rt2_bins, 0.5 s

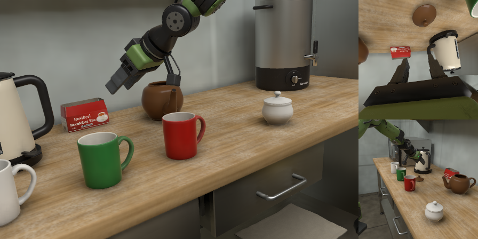R 667 -159 172, 75 -23 -63, 31 95 2, 50. Camera 391 585 308, 18 -94 -29, -98 -16 -7

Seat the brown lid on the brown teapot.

0 164 149 74 120 114 136 119
